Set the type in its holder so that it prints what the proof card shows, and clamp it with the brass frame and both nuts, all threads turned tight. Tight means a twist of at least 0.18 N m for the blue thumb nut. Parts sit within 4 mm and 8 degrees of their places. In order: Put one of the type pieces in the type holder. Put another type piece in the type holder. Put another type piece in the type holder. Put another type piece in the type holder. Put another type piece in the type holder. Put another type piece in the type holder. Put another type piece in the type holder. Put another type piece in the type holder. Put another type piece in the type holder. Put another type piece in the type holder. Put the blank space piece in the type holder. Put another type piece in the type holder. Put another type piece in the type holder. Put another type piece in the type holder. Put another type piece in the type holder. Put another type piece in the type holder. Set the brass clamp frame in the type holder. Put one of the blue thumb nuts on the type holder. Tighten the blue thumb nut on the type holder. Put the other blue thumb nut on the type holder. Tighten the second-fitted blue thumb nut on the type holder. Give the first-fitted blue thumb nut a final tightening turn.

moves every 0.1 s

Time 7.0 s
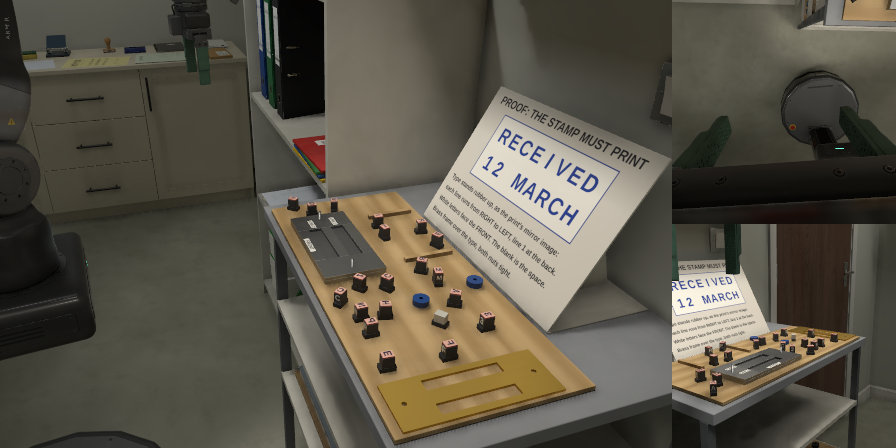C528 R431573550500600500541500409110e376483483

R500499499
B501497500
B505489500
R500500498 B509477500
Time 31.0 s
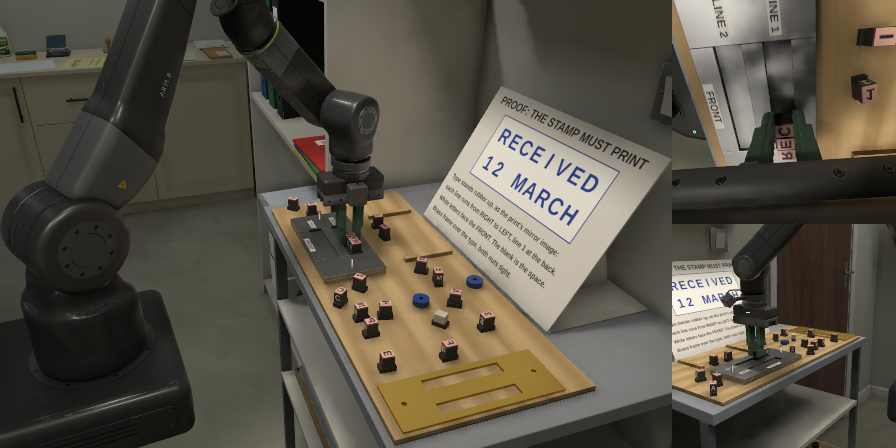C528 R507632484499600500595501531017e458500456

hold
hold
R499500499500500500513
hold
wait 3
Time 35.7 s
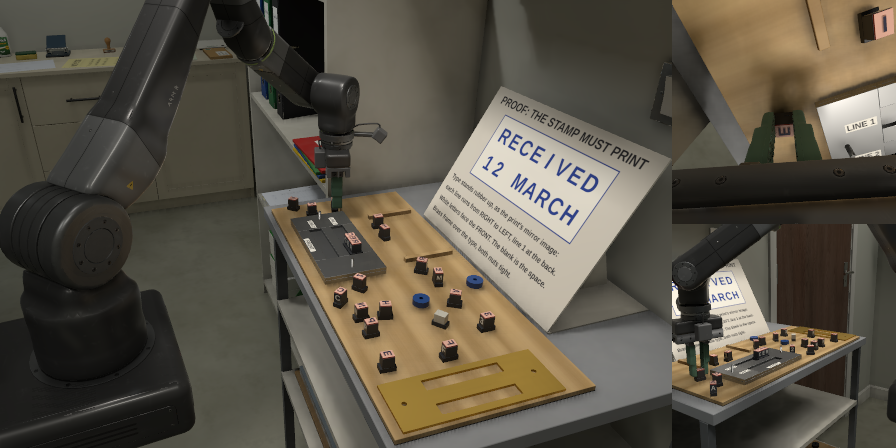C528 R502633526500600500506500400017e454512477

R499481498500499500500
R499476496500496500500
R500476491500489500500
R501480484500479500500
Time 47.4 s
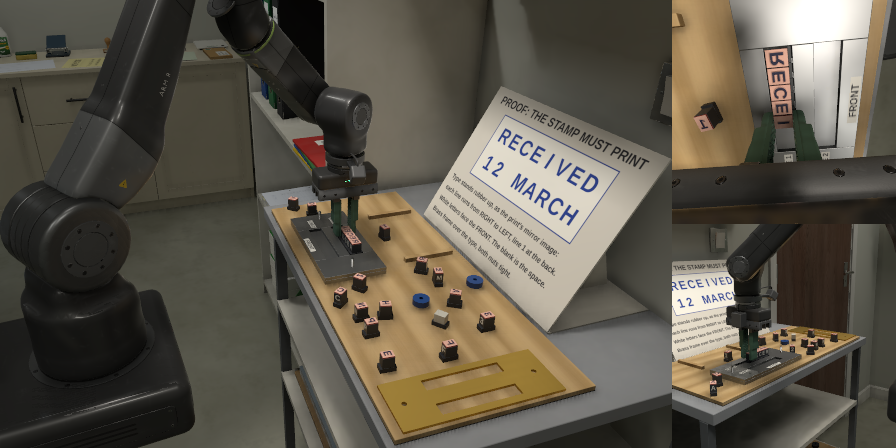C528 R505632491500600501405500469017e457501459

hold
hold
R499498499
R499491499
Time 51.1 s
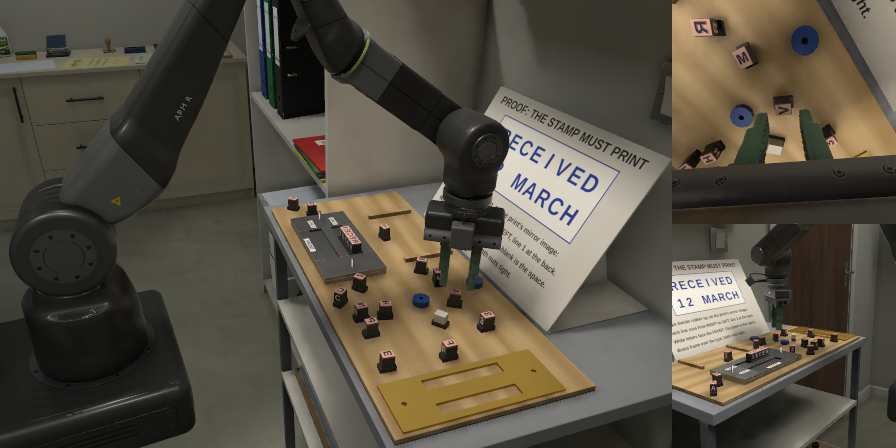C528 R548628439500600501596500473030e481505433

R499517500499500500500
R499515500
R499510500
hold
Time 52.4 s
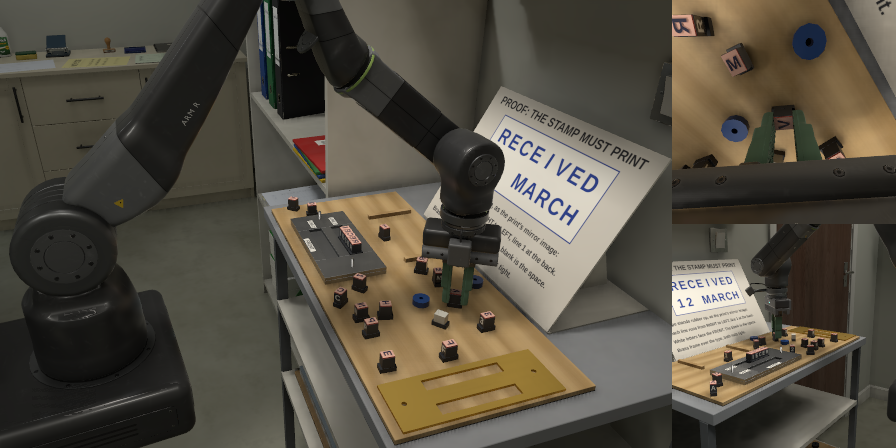C528 R548635439500600500596499473017e484508434

R499488500
R498481501500502500500
R497477502500504500500
R493477508500511500500
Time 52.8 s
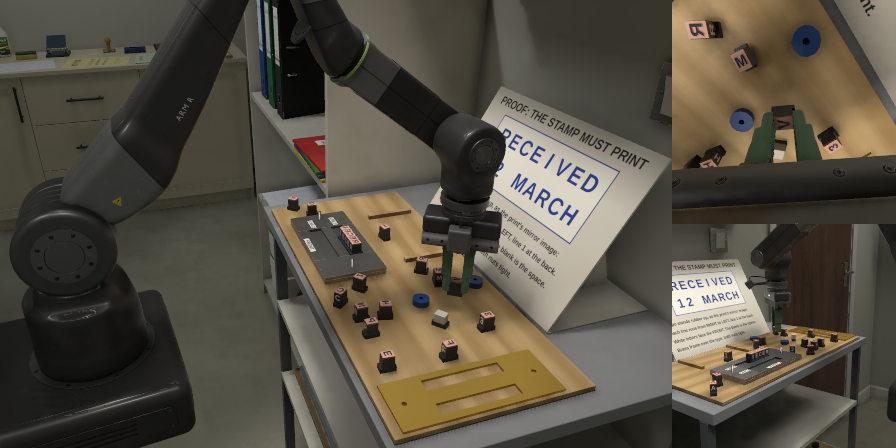C528 R548628439500600500596500470017e480505433

R487480516500520500500
R479486525500531500500
R473493532501542500500
R470498538501549500500
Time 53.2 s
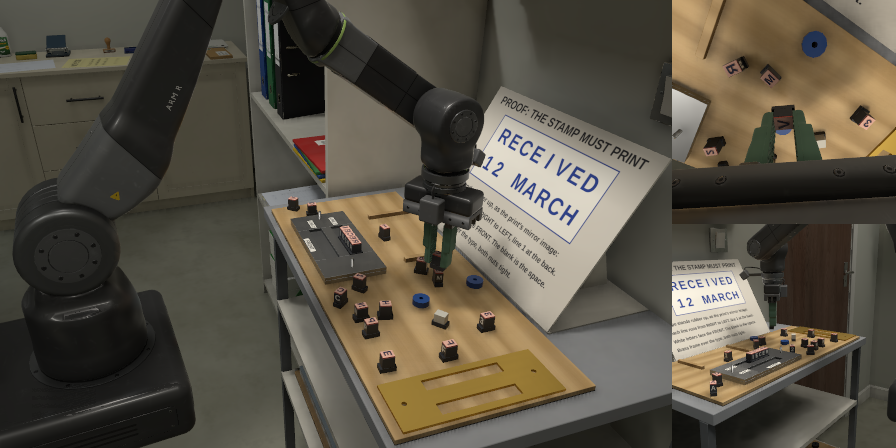C528 R540622449501600500574499433017e472500437

R468500539501551501500
R468500539500551501500
R468499538500551500500
R468500538501551500500
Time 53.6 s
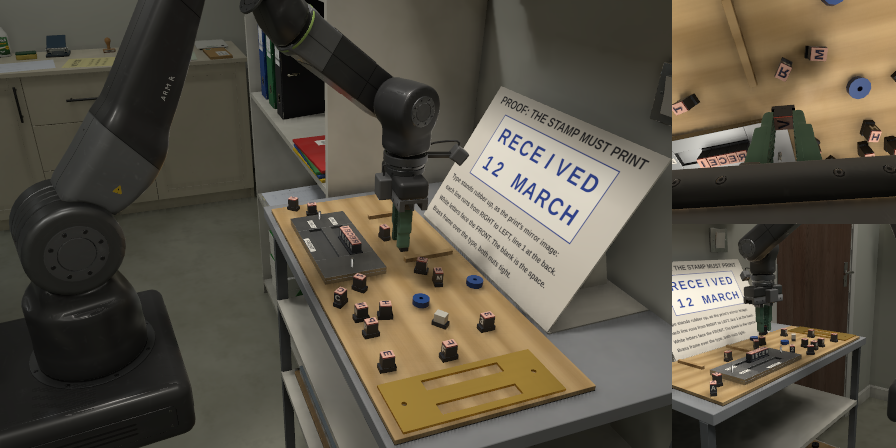C528 R527622466500600499509499400017e465498444

R468500538501551500500
R468500538501552500500
R469501539501552500500
R470501537501549500500
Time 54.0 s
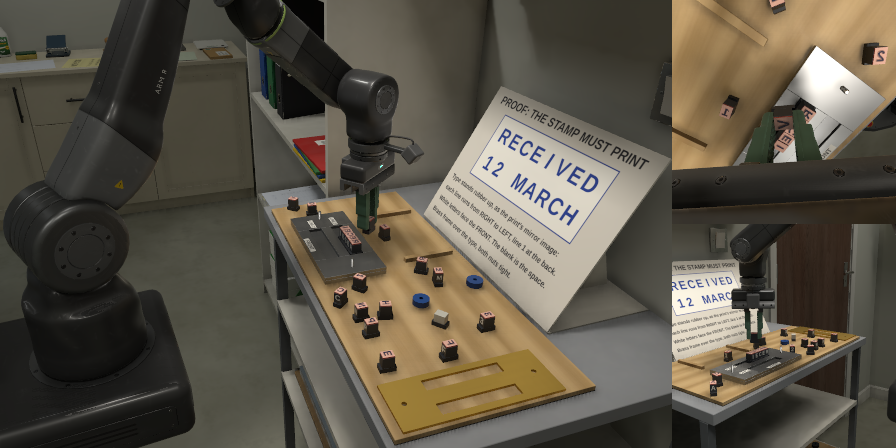C528 R514622483500600500438500422017e457497451

R472502533501545500500
R477502526501537500500
R484502518500525501500
R491501510500514501500
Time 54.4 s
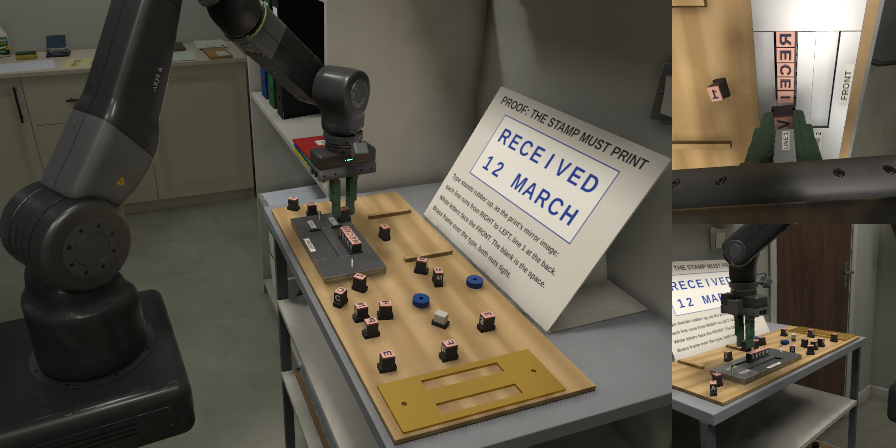C528 R504624495500600500407500464017e453498456

R497500503501506500500
hold
hold
R499499499
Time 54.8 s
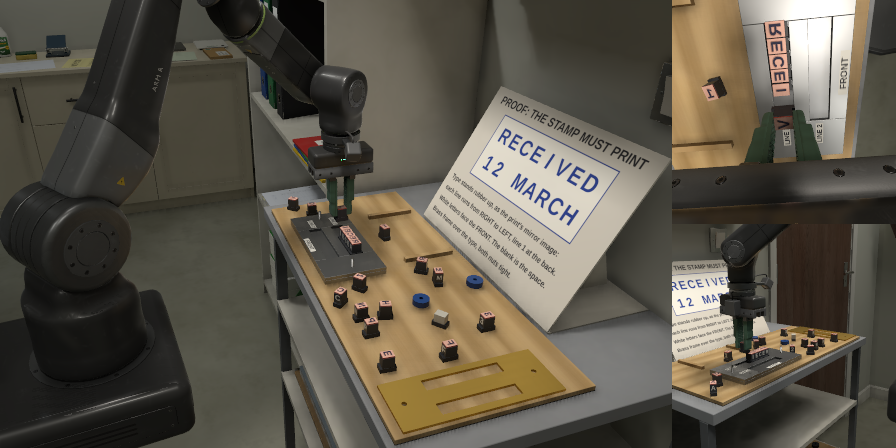C528 R503624496500600501405500469017e452498457

hold
hold
R499499498
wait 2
R500499499
hold
R500500499
R500506499498500504500
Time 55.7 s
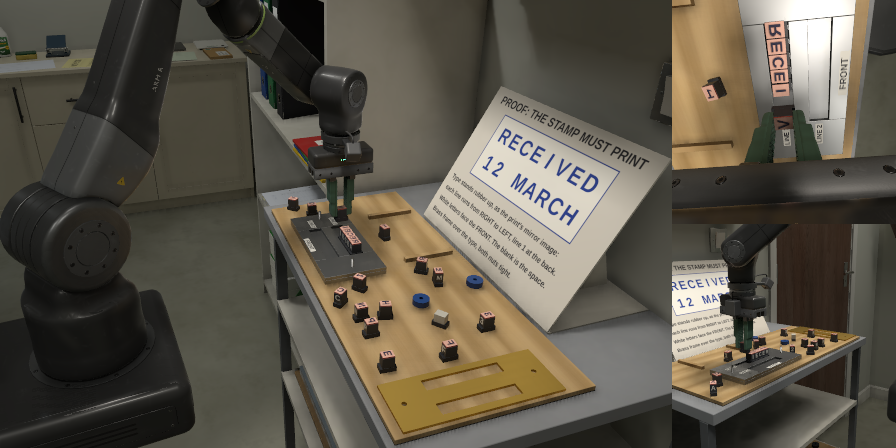C528 R503624496500600500405500469017e452498457

R500512498497501507500
R501514498497500508500
R501511498498500508500
R500507498
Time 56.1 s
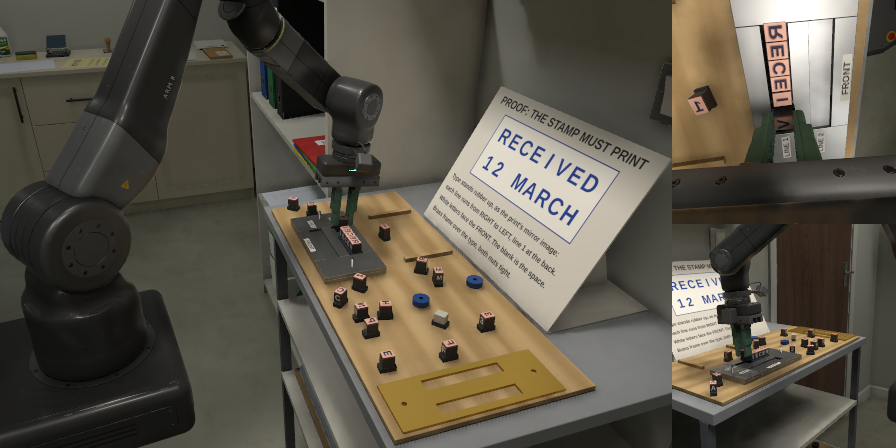C528 R504630495488599496406487470017e458503461

R500505498
R501502498
R502501499
R501500499501500496500
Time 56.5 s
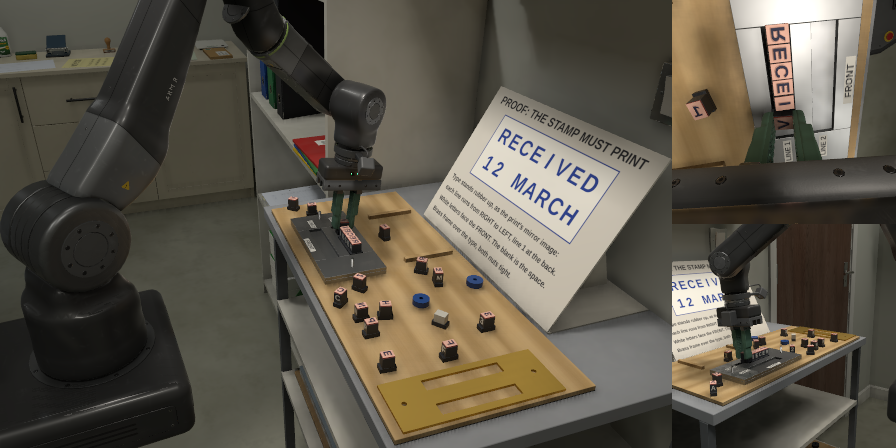C528 R504631495488599496406487470017e460504462

R500501499503500492500
R500502498503500491500
R500503497503500492500
hold
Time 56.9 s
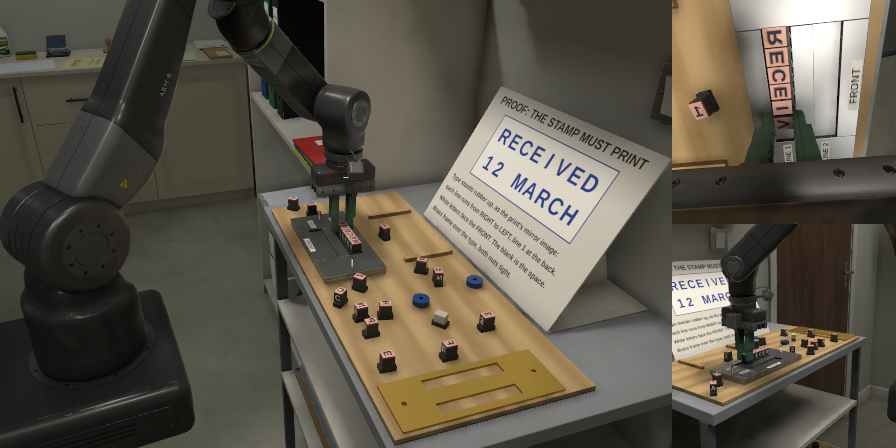C528 R504632494500600500405500469017e456502461

hold
hold
R500500499500500499513
hold
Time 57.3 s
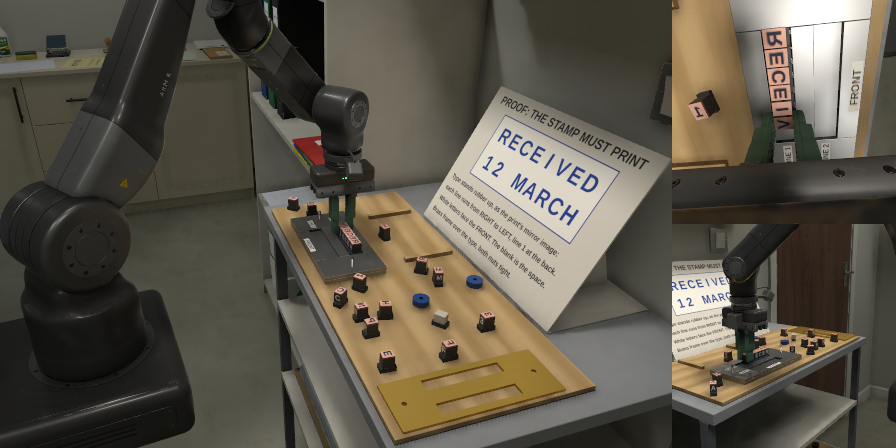C528 R504632494500600500405500469017e456502460

hold
hold
hold
R499499499
R499495499
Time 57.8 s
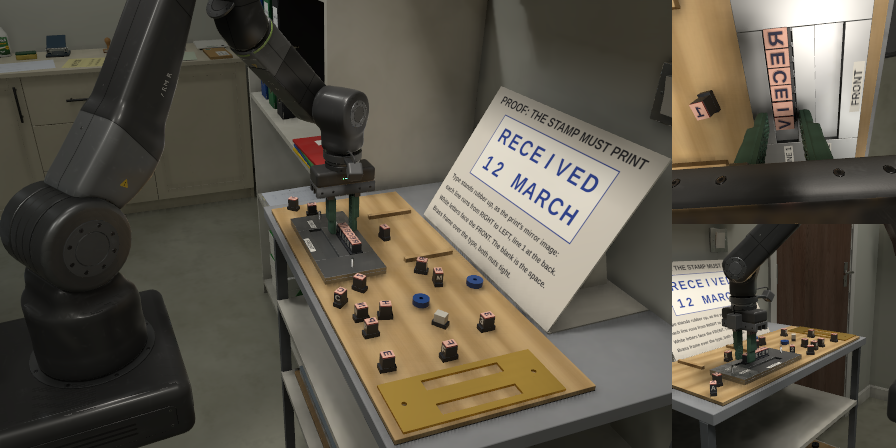C528 R504632494500600500405500469030e456502460

R499488499
R499483497
R499483494
R502487486
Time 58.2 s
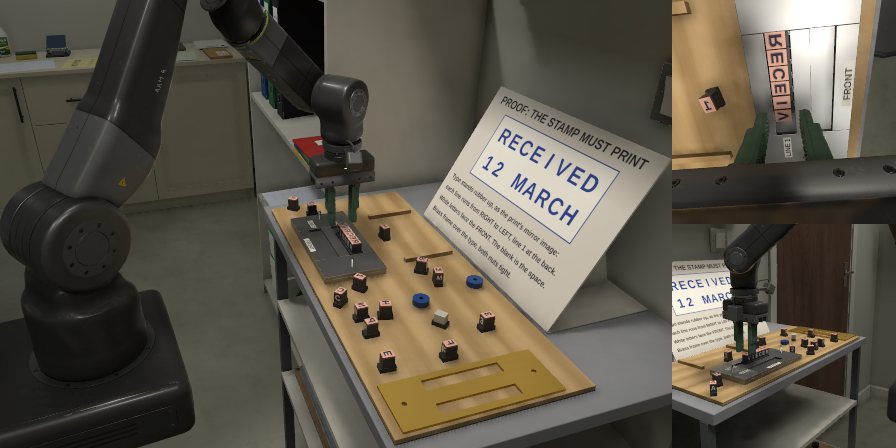C528 R504626493501600500405501469030e454499457

R504494473
R505498458500501500500
R507499445500502500500
R509499438
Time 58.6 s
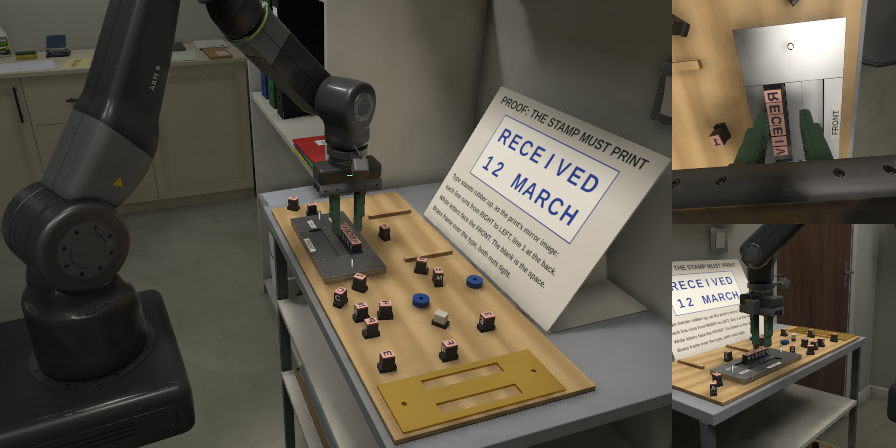C528 R507625477500600500404501471030e454495449

R509500435500501500500
R509500435499501500500
R508499435499502500500
R509499436
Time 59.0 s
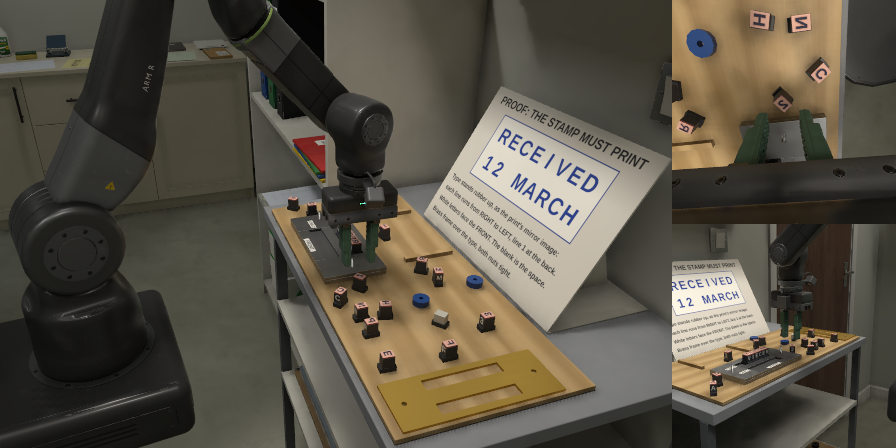C528 R511625450500600500404500473030e457492436

R509500436499501500500
R509501436499501500500
R509501435
R509502438499502500500
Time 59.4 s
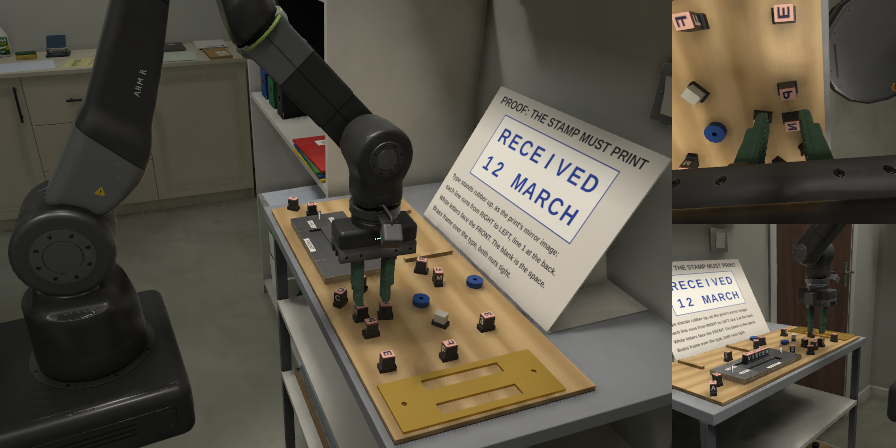C528 R514625423500600501403500474030e461491424

R508503443
R507503454
R504502468
R502501483
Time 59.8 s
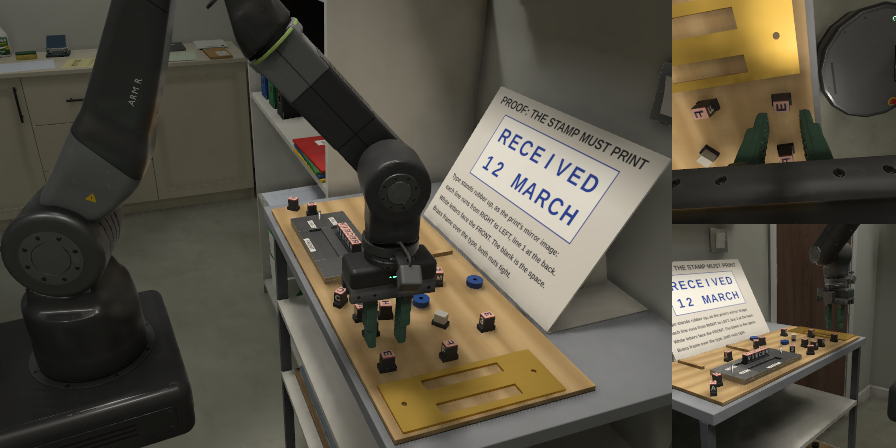C528 R517627403500600500403500476030e465492415

R501500494
R500500499500501499500
hold
hold
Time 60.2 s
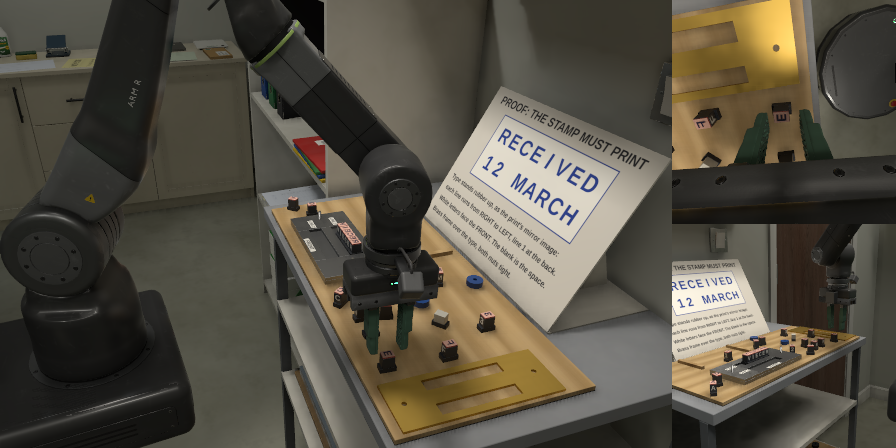C528 R518627402500600500403500476030e466493414

R501508500
R502517500499501500500
R501518500
R500513501
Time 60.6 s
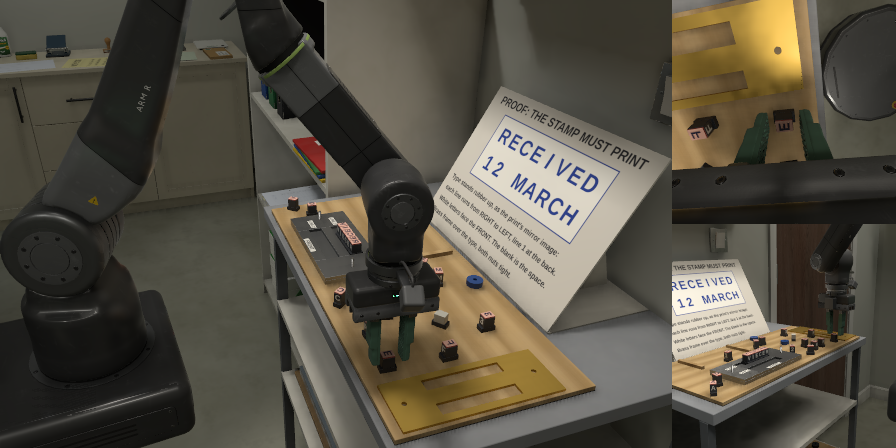C528 R519632402500600499403500477030e470495415

R499507500
hold
R498499500
hold
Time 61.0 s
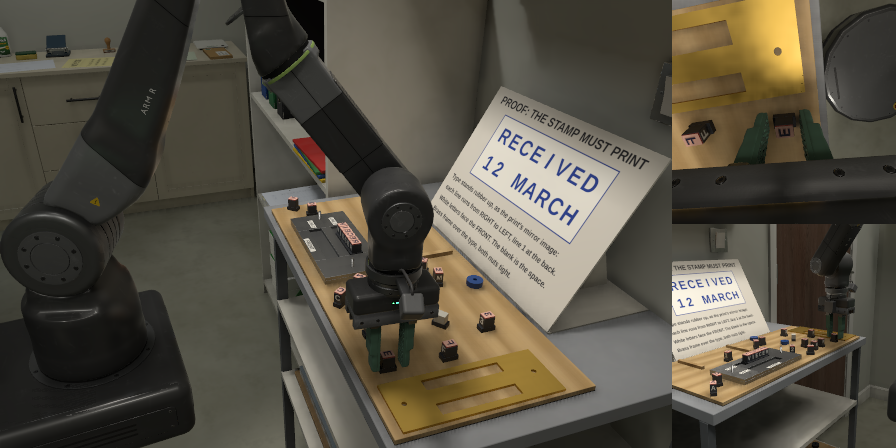C528 R518634402500600499403500477030e472496415

hold
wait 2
R500500501
hold
hold
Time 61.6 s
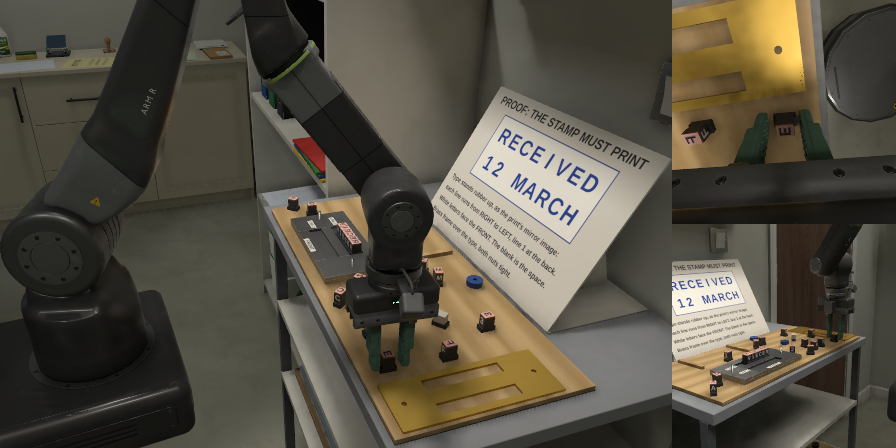C528 R519634402500600499403500477030e472496415

hold
R499499500500500500482
hold
hold
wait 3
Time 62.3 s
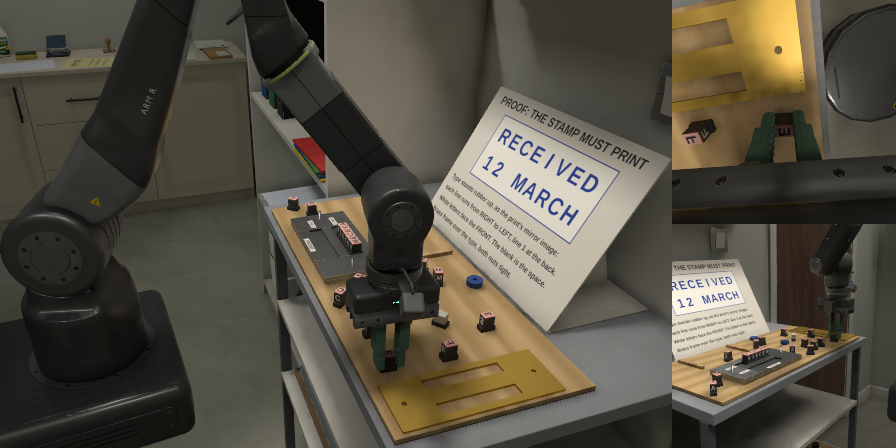C528 R519634402500600499403500477017e472496415

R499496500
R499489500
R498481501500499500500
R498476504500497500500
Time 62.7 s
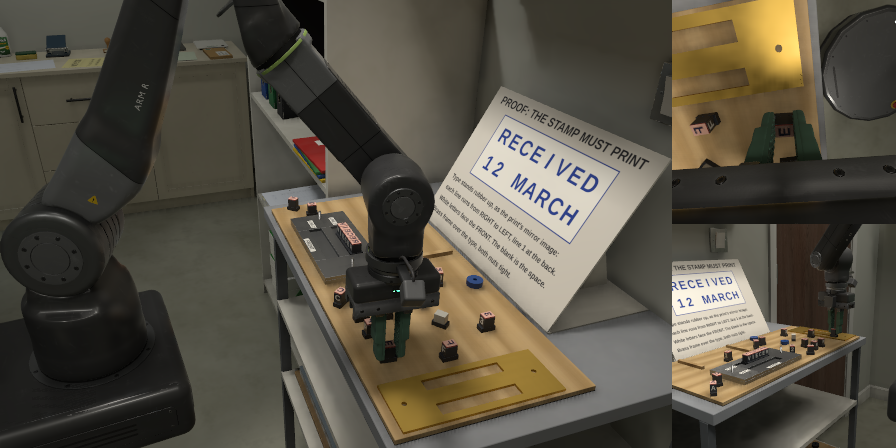C528 R518629402500600499403500476017e469494415

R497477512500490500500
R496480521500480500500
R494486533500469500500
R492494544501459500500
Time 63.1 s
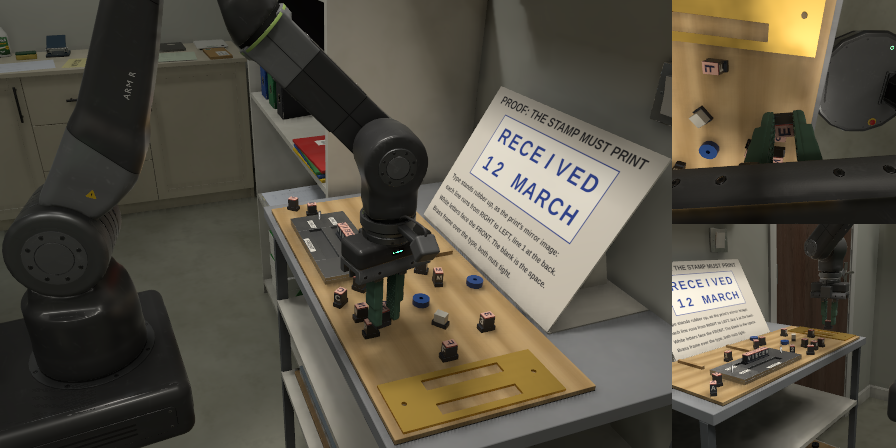C528 R517622413501600499417500444018e460490418

R490499550501452501500
R490500552500450501505
R490499552500451500500
R490500552501451500500
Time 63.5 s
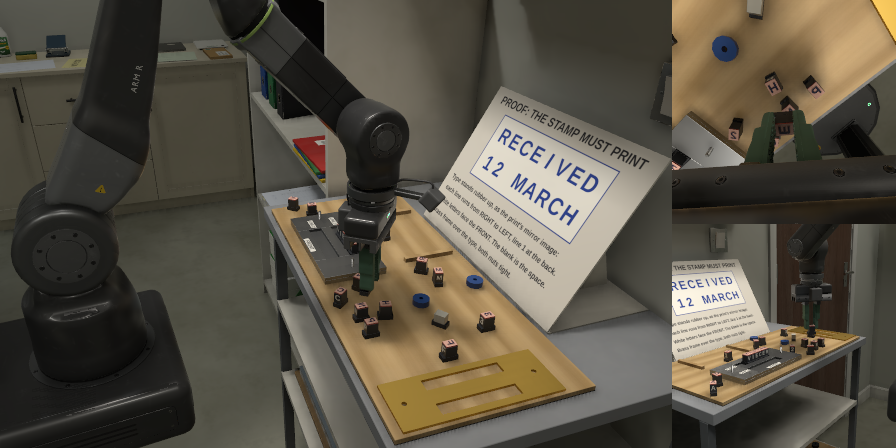C528 R513622435500600499475499403017e457490427

R491500552501450500500
R491500552501450500500
R491500551501451501500
R490500551501451501500
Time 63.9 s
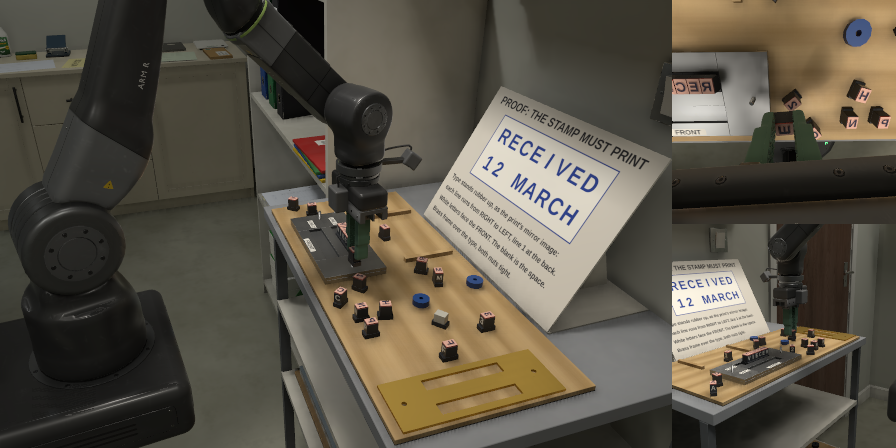C528 R509622457500600500546500411017e454491437

R491500552501451500500
R491500552501450500500
R491500551500450500500
R491501551501451500500
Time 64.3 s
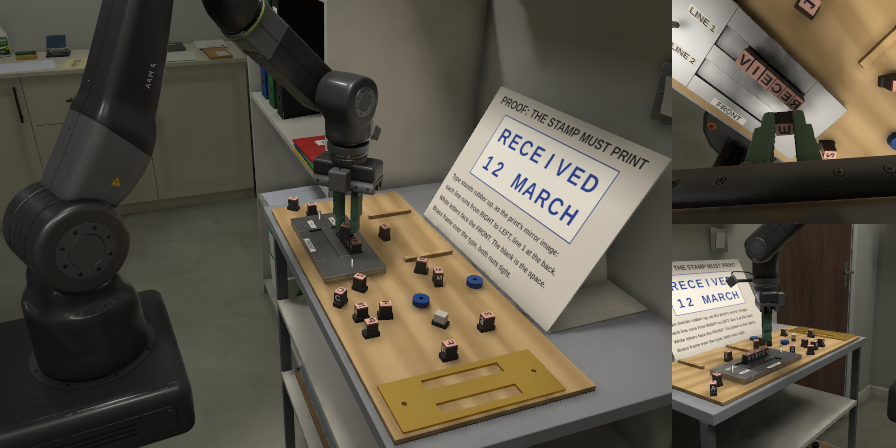C528 R506622479500600500594500466017e453494447

R491502549501453500500
R491502544501457500500
R493501535501465500500
R495501524501475500500
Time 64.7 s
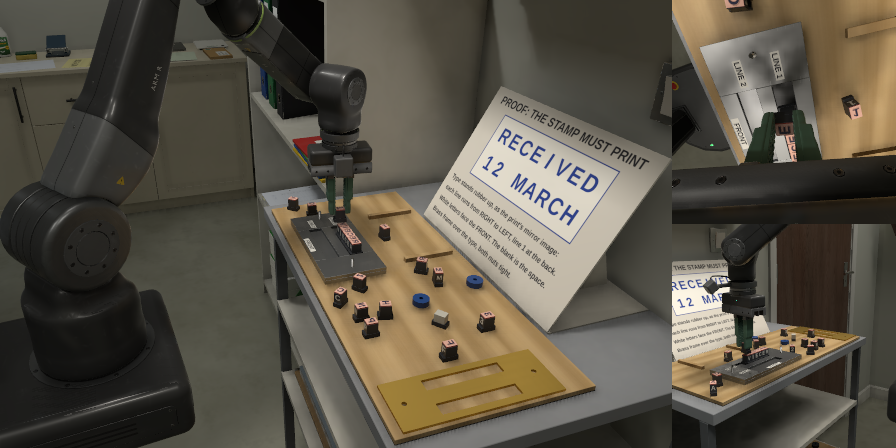C528 R503623497500600500597500523017e452498456

R497500513500486500500
R499499505
R499499500501499500500
hold
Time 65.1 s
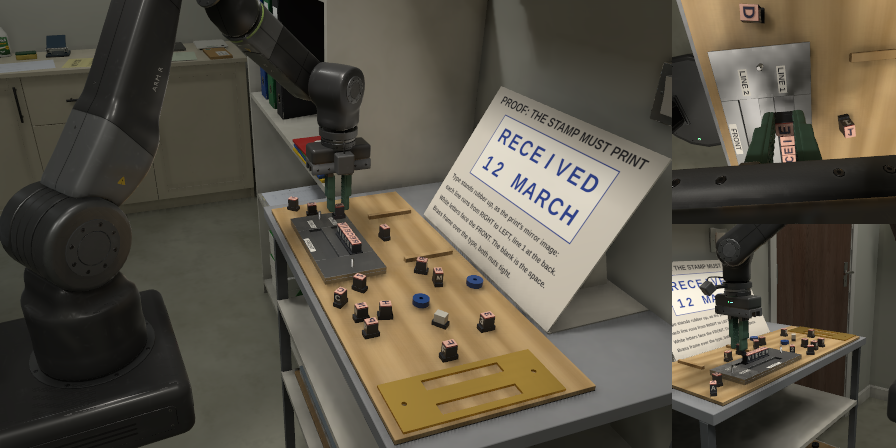C528 R502623499500600501595500531017e452498458

hold
R500507499498500503500
R500514499497500507500
R501515498497500509500
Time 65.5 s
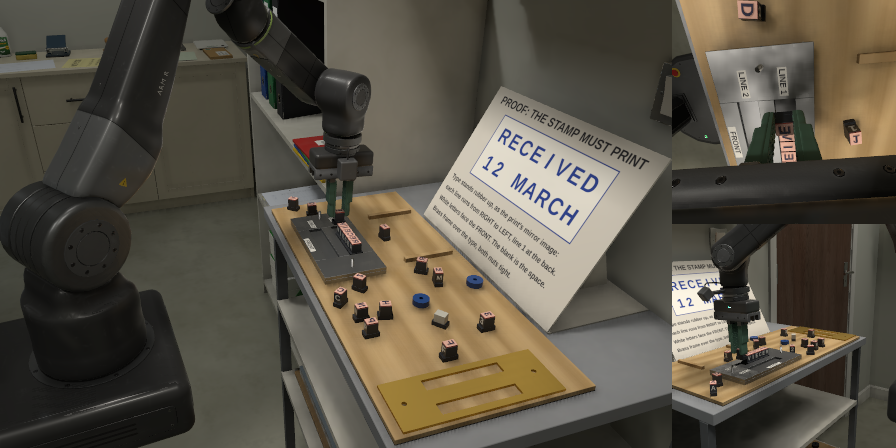C528 R502627499493600498595507531017e454501461

R500511498498500508500
R500507498
R500505498
R501502498500500500500
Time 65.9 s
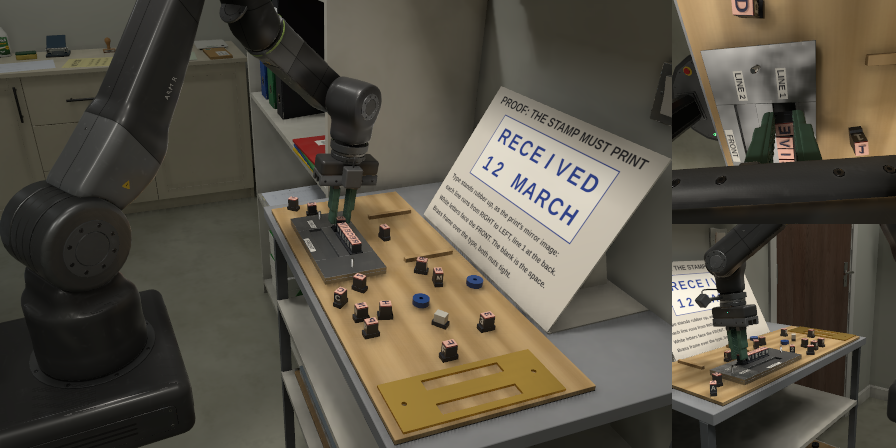C528 R503630499488599497594513531017e458504463

hold
R501502498501500496500
R499502498503500492500
R499502498503500491500
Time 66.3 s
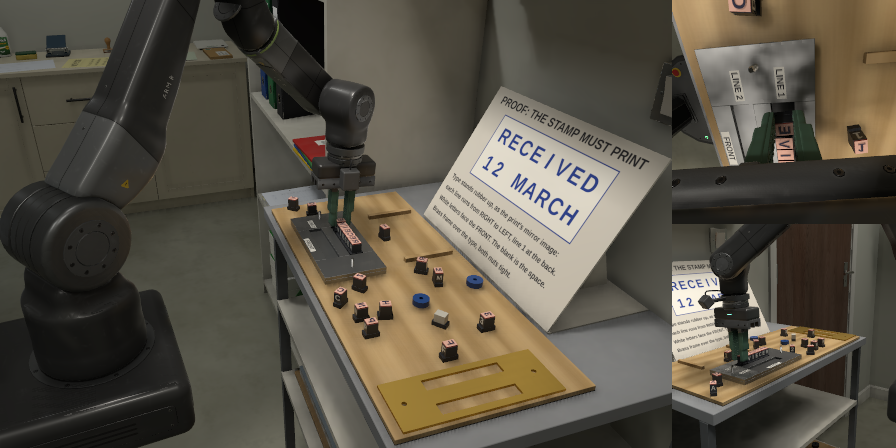C528 R503631498495600499595505531017e457503463

R499503497502500493500
R499503497501500496500
hold
R500502498500500500500
hold
R500499499
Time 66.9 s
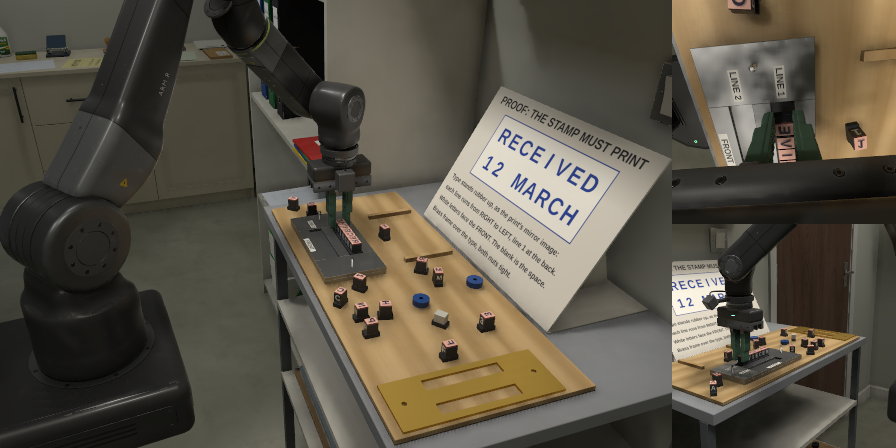C528 R503631498500600500595500531017e455502462

hold
hold
hold
R500500499500500500513
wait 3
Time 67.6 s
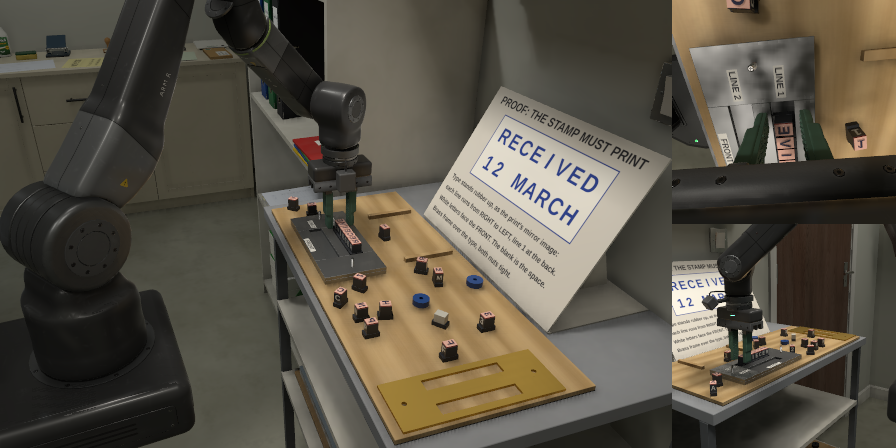C528 R503631498500600500595500531030e455502462

R499499499
R499494499
R499488499
R498485501
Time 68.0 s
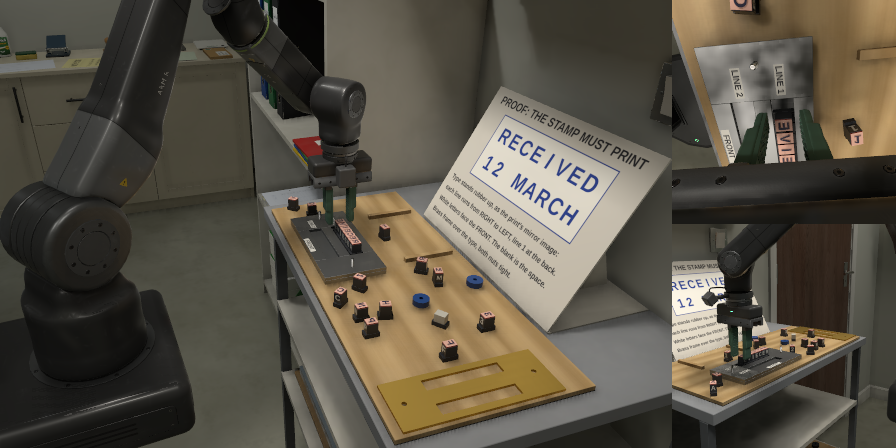C528 R503628498500600500595500531030e454501461

R495485504500501500500
R489490514500503500500
R483495525500505500500
R477500536500506500500
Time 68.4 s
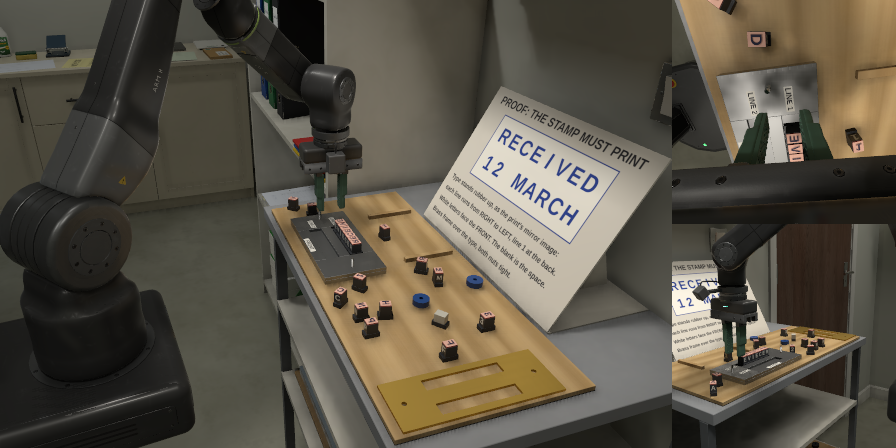C528 R498625506500600500597500526030e450500462

R474502541500507500500
R477504534500506500500
R484504523500504500500
R492502511
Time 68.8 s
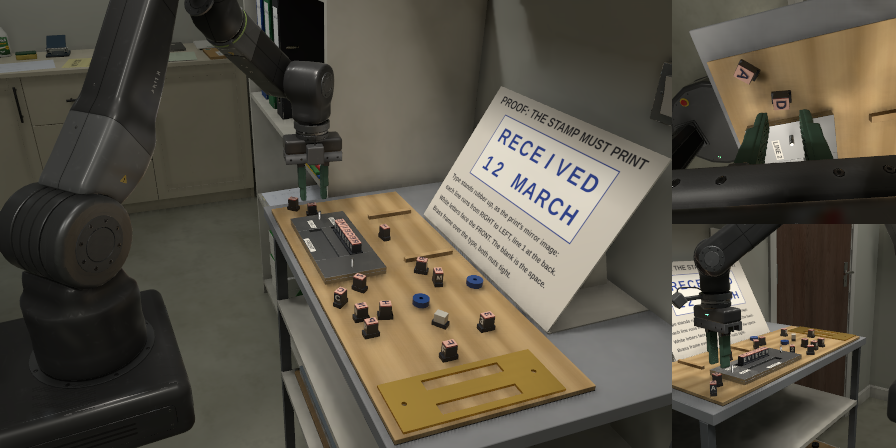C528 R489627519500600499598500519030e446503469

R497501503
R499499500501500500500
R500499499
hold
